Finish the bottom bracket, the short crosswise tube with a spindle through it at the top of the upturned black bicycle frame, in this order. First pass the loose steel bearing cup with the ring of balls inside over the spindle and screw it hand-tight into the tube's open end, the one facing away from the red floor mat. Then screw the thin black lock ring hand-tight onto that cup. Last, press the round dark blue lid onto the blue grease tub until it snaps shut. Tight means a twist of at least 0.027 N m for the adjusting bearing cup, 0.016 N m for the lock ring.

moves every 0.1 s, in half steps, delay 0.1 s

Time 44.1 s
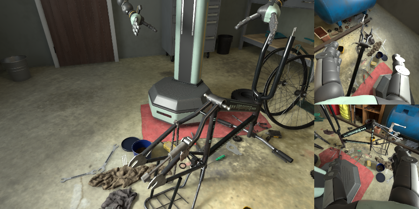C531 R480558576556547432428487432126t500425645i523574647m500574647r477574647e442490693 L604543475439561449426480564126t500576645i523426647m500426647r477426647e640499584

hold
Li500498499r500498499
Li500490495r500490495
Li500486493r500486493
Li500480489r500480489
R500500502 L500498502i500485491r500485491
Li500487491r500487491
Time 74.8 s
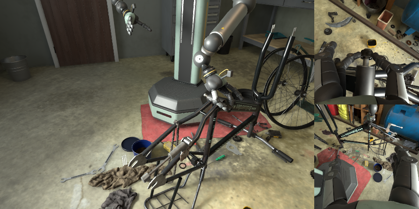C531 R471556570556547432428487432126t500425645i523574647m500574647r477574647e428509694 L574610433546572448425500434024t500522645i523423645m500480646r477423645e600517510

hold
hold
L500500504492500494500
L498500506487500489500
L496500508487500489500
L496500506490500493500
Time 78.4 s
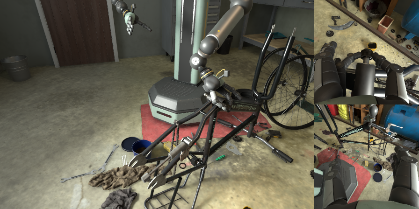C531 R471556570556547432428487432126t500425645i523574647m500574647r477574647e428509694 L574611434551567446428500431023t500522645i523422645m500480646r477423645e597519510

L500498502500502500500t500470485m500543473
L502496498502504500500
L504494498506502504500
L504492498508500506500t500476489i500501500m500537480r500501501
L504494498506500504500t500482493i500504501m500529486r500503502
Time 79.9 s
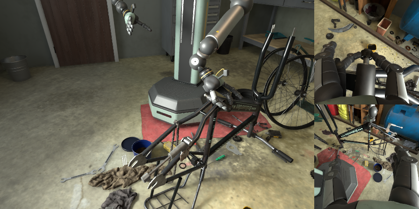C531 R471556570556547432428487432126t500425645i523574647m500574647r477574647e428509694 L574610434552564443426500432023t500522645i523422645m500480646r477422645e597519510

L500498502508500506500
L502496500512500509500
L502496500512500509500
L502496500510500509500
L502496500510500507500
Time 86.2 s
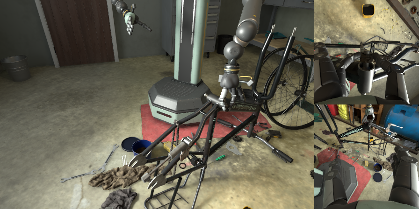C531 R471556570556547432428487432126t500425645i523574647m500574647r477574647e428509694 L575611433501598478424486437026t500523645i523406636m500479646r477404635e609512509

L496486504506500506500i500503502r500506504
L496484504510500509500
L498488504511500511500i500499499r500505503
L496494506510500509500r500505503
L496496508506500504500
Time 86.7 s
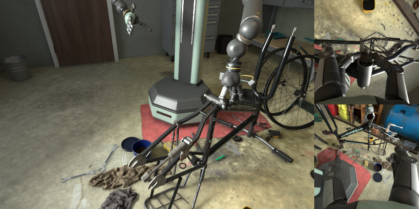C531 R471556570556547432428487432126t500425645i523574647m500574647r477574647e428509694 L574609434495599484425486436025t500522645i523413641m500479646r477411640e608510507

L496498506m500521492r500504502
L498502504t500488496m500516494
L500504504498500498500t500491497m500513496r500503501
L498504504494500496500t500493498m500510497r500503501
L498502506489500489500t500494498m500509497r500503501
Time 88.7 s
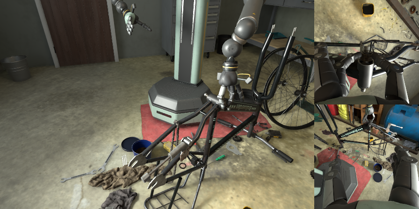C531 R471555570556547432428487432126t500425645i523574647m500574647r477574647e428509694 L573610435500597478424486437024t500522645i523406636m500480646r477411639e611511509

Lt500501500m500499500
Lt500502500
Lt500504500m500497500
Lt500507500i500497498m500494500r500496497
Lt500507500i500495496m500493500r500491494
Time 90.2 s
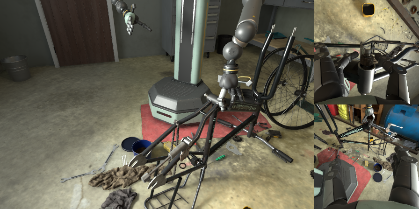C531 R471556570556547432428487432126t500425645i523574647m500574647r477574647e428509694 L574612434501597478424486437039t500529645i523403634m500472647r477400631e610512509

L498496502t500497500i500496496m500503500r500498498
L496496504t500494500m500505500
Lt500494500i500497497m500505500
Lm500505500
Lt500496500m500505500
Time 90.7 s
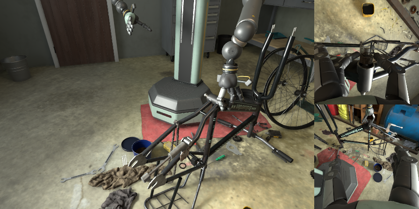C531 R471556570556547432428487432126t500425645i523574647m500574647r477574647e428509694 L573612434501597478424486437031t500525645i523401633m500476647r477400632e610512509

Lt500496499m500507498
Lt500486495i500499499m500522491r500501500
Lt500476490i500502502m500535482r500503503
Lt500474488i500505504m500537480r500505504
Lt500473488i500506504r500505504
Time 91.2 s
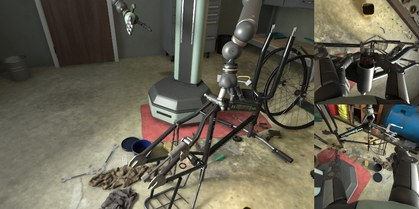C531 R471556570556547432428487432126t500425645i523574647m500574647r477574647e428509694 L573612434501597478424486437025t500523644i523403634m500480645r477404635e610512509

L500496502i500506504r500505504
L500490500504502502500i500506504r500505504
L502486500506502506500i500507504
L502484500508500506500i500507504
L504484500506500504500
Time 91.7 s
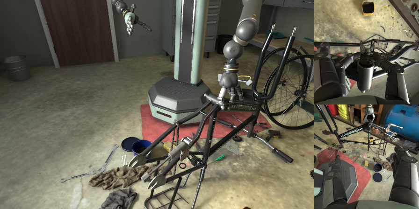C531 R471556570556547432428487432126t500425645i523574647m500574647r477574647e428509694 L574610434498598481424486437025t500523644i523413641m500480645r477411640e609511508

L500488500504500504500i500506503
hold
L500496502
Li500504502r500499499
hold
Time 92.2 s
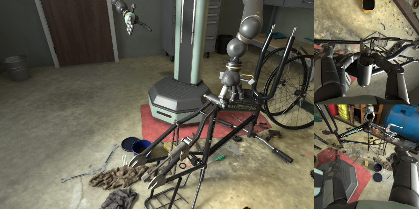C531 R471556570556547432428487432126t500425645i523574647m500574647r477574647e428509694 L574609434496598483424486436025t500523644i523420644m500480645r477412641e609510507

L502498504
hold
L500500504
L498502504
L498502504
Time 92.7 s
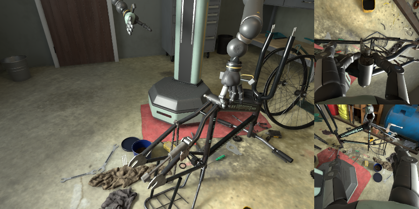C531 R471556570556547432428487432126t500425645i523574647m500574647r477574647e428509694 L574609435496598483424486436025t500523644i523422645m500480645r477415643e609510508

L500500504
L500500504496500498500
L500500504494500494500
L498500504492500494500
L496498504492500496500
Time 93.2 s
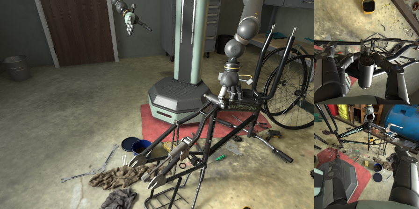C531 R471556570556547432428487432126t500425645i523574647m500574647r477574647e428509694 L573610435499598480424486437025t500523644i523422645m500480645r477415643e611511509

hold
hold
hold
L500498504
hold
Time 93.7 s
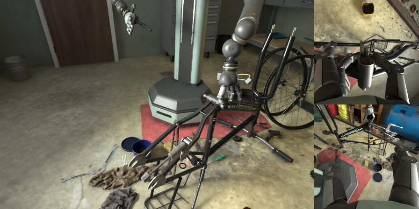C531 R471556570556547432428487432126t500425645i523574647m500574647r477574647e428509694 L573610435500598478424486437025t500523644i523422645m500480645r477415643e612511509

L500498504496500508500
L502498504491500517500
L504498504489500523500m500536482
L504498504489502523500
L502498504493502516500
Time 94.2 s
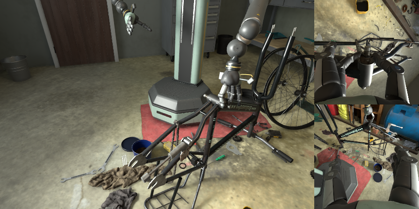C531 R471555570556547432428487432126t500425645i523574647m500574647r477574647e428509694 L573610436486595471427470439025t500523644i523422645m500480645r477415643e621511514

hold
L500498502500500502500
hold
hold
L500498504500500504500
L500498504500500506500t500479492m500528488r500497498
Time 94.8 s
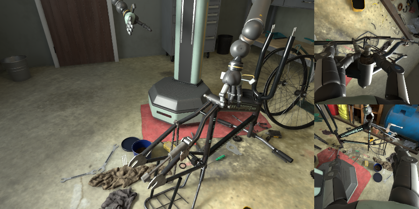C531 R471556570556547432428487432126t500425645i523574647m500574647r477574647e428509694 L573610436483594470428467439025t500523644i523422645m500480645r477415643e623511515

L500498504502502504500t500493498m500510497r500499499
L500496502504502502500t500501500m500500501r500499500
L500496502506500498500m500499500
L498496502506500494500r500498499
L498496502504500494500t500500499m500500499
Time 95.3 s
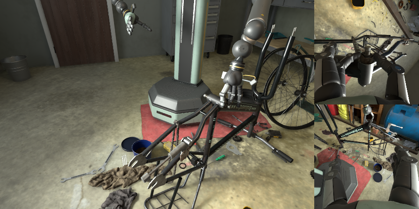C531 R471556570556547432428487432126t500425645i523574647m500574647r477574647e428509694 L573610436481595473428469439029t500525645i523422645m500478646r477416643e621511513

Lt500503500i500497499m500497500r500497499
Lt500506500i500490495m500494500r500493495
Lt500506500i500486492m500494500r500490493
Lt500504500i500487492r500492495
L500498498506500496500i500488492r500488491
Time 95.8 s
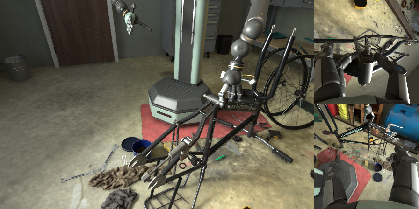C531 R471555570556547432428487432126t500425645i523574647m500574647r477574647e428509694 L573609436483595475427471438040t500530644i523412640m500472646r477410639e620511513

L500500498513502491500i500489492m500499501r500492494
L510510509513504491500i500492493r500494495
L521524519511502491500i500495495r500495496
L521514517508500494500t500500501i500496497
L510492509i500498498
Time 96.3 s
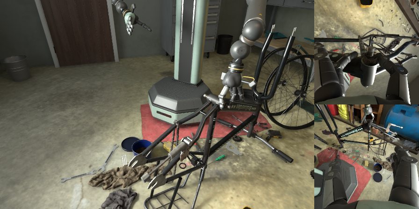C531 R471556570556547432428487432126t500425645i523574647m500574647r477574647e428509694 L575612438489598484424481437047t500535645i523401633m500470647r477399631e613511509

L506480504t500493500i500496496r500499499
L506474504t500491499i500498498r500498498
L512470509t500490499
L515472513t500489498
L487476489t500489498
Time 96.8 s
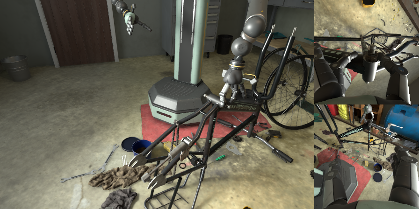C531 R471556570556547432428487432126t500425645i523574647m500574647r477574647e428509694 L576607438490598485424482437047t500536646i523398629m500471647r477399631e618508510

L448478457t500489498
L448492461t500495499
L483510489t500502500
L500524502498500500500m500506499
L500528500t500504500m500507499
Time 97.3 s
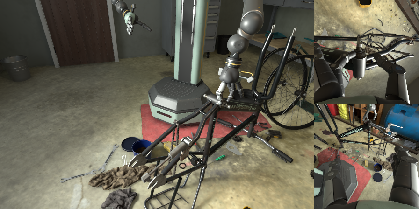C531 R471556570556547432428487432126t500425645i523574647m500574647r477574647e428509693 L570605433491599486424484437044t500527644i523397629m500465647r477399631e607508506

L492528498m500509499
L488524493m500511499
L492514496m500513499
Lt500501501m500514499
Lm500514499
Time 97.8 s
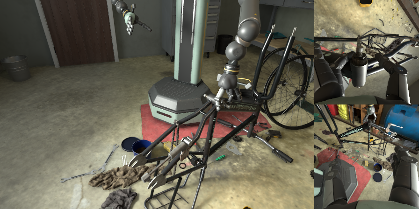C531 R471556570556547432428487432126t500425645i523574647m500574647r477574647e428509694 L569611433491599486424484437047t500530644i523397629m500465647r477399631e603510505

L496494498m500514498
Lm500514498
L509500511m500515497
L538510532e556514527
L546506539m500512497
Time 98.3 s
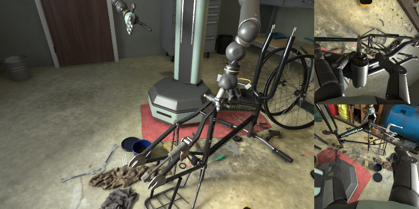C531 R471556570556547432428487432126t500425645i523574647m500574647r477574647e428509694 L571612434490598485424483437039t500531645i523397629m500474647r477399631e609511508

L529492522m500500499
L510480507t500496499m500492501
L506472504t500493498m500491502
L512472509t500492498m500493502
L519472515t500491498
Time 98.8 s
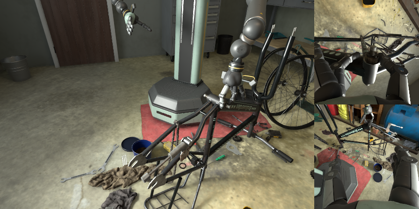C531 R471556570556547432428487432126t500425645i523574647m500574647r477574647e428509693 L575609438490598485424482437044t500536646i523397629m500474646r477399631e616510510

L498474498t500490498
L456478463t500489498m500499500
L443488454t500493499
L473506482t500501500
L498518500t500503501
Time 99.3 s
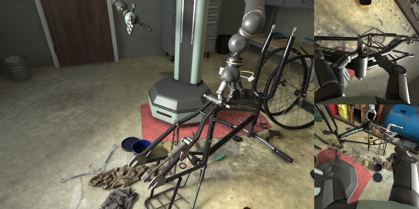C531 R471556570556547432428487432126t500425645i523574647m500574647r477574647e428509693 L569604433490598485424483437043t500527644i523397629m500465647r477399631e608508506

L502526502t500504501m500507500
L494528498m500508500
L488526495m500510499
L508524508m500512499
L538522532m500514498
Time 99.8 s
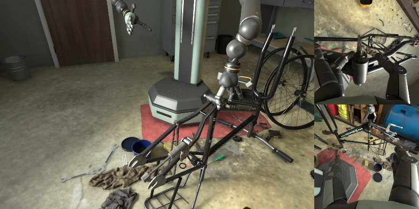C531 R471556570556547432428487432126t500425645i523574647m500574647r477574647e428509694 L569610433491599486424484437048t500530645i523397629m500464647r477399630e605510506

L548510539m500511498
L529490522m500500499
L510480507m500496501
L504474504t500493499m500495501
L512470509t500492499
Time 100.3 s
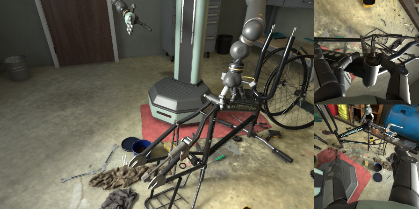C531 R471556570556547432428487432126t500425645i523574647m500574647r477574647e428509694 L575611438490598485424483437045t500537646i523397629m500474646r477399630e614510509

L519470515t500491498
L498474498t500490498m500499500
L456478463t500489498
L443488454
L469504478t500500501
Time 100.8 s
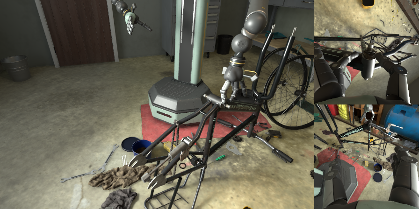C531 R472555570556547432428487432126t500425645i523574647m500574647r477574647e428509694 L571604434490598485424482437039t500528644i523397629m500471646r477399630e608508506

L496520500t500503501
L502528502m500507500
L494530498m500508500
L488526495m500510500
L490518495t500501500m500512500
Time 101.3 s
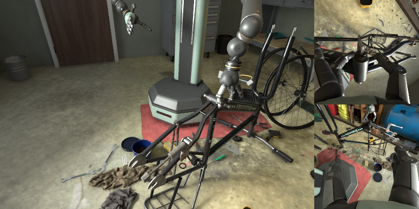C531 R471555570556547432428487432126t500425645i523574647m500574647r477574647e428509694 L570608433491599486424484437048t500529645i523397629m500464647r477399630e605509505

Lm500514499
Lm500514498
Lm500514498
Lm500515497
L511500511m500515497
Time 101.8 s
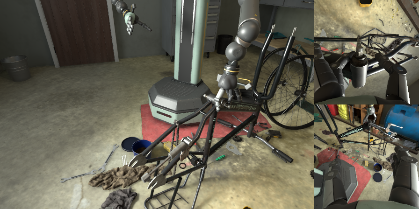C531 R471555570556547432428487432126t500425645i523574647m500574647r477574647e428509694 L569611433491598485424483437046t500530645i523397629m500466648r477399630e603510505

L540508534m500516496
L546506539
L529492522m500500499
L510480507m500492502
L504474504t500493499m500490502
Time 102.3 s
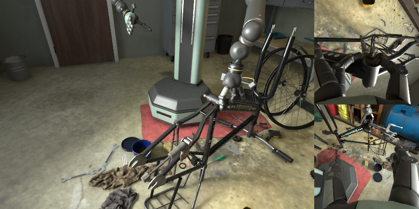C531 R471555570556547432428487432126t500425645i523574647m500574647r477574647e428509694 L575612438490598485424482437039t500537646i523397629m500480644r477399630e614510509

L512472509500500500500t500492499
L519472515t500491498e529494512
L498474498t500490498
L456478463t500489498
L443490454t500494499
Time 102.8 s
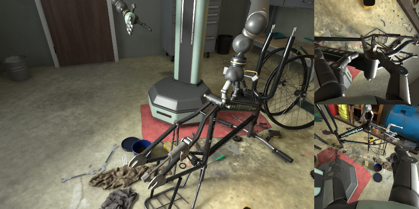C531 R472555570556547432428487432126t500425645i523574647m500574647r477574647e428509694 L575605437490598485424482437041t500530645i523397629m500472646r477399630e613508508

L469506480t500501500
L498520500t500503501
L502528502m500507500
L494528498m500508500
L488526495m500509500
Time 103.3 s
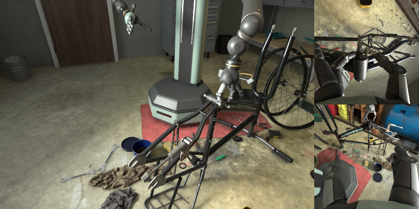C531 R471555570556547432428487432126t500425645i523574647m500574647r477574647e428509694 L570607433491599486424484437046t500529645i523397629m500465646r477399630e606509506

L508522506t500501500m500512500
L538520532m500514499
L548510539m500512499
L527492522m500501500
L510480509m500496500
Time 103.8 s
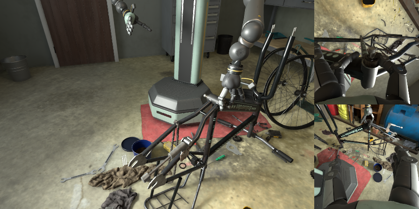C531 R471555570556547432428487432126t500425645i523574647m500574647r477574647e428509694 L575612438490598485424482437041t500535646i523397629m500476646r477399630e613511509

L506474504t500494499
L512472509t500492499m500496500
L519472515t500491498
L498474498t500490498
L456478463t500489498
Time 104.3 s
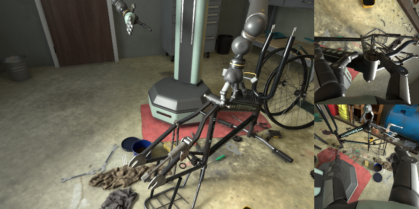C531 R471556570556547432428487432126t500425645i523574647m500574647r477574647e428509694 L576607439490598484424482437047t500536646i523397629m500472647r477399630e618508510

L443488454t500493499
L471504480t500501500
L498518500
L502526502t500504501m500507500
L494528498m500508500
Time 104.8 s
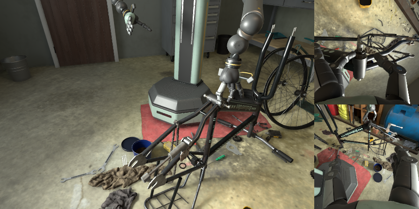C531 R471555570556547432428487432126t500425645i523574647m500574647r477574647e428509694 L570606433491598485424483437046t500529644i523397629m500465647r477399630e606509506

L488526495m500510499
L506524508m500512499
L538520532m500514498
L548510539m500511498
L529492522m500501500
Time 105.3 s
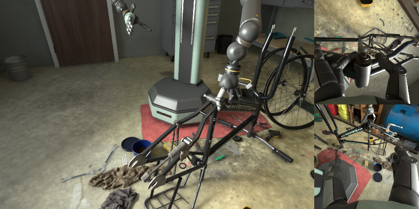C531 R471556570556547432428487432126t500425645i523574647m500574647r477574647e428509694 L574613437490598485424483437039t500531645i523397629m500475646r477399630e612511509

L508480508t500497499m500496501
L504474504t500493499m500495501
L512472509t500492498
L519472513t500491498m500498500
L498474498t500490498
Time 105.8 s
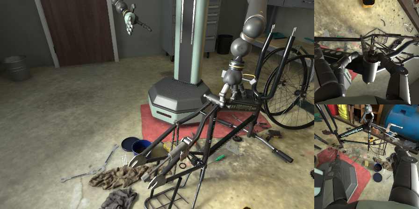C531 R471556570556547432428487432126t500425645i523574647m500574647r477574647e428509694 L576607438490598485424482437046t500536646i523397629m500472647r477399630e618508510

L456478465t500489498
L441488454t500493499
L469504480t500500501
L498518500t500503501
L502526502m500507500
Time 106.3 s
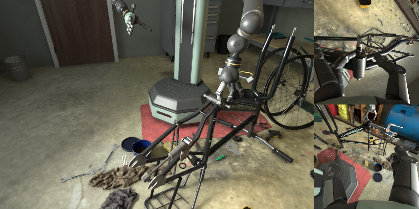C531 R471556570556547432428487432126t500425645i523574647m500574647r477574647e428509693 L569604433491598485424483437044t500527644i523397629m500465647r477399630e608508505

L494528498m500508500
L488526495t500502500m500510500
L490518495m500512499
Lm500514499
Lm500514498
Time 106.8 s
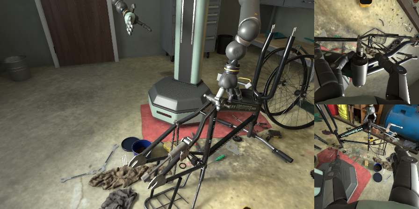C531 R471556570556547432428487432126t500425645i523574647m500574647r477574647e428509694 L569611433491599486424484437047t500530645i523397629m500465648r477399630e603510505

Lm500514498
L496496498m500514497
Lm500515497
Lm500515497
L504496504m500516496
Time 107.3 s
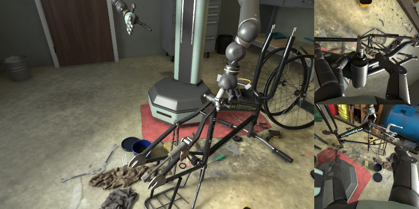C531 R471556570556547432428487432126t500425645i523574647m500574647r477574647e428509694 L569611433491598485424483437045t500531645i523397629m500467647r477399630e603510505

L531506526m500516496e547512523
L548508539
L536496528m500505499
L511482511m500493502
L506474504t500493499m500490503
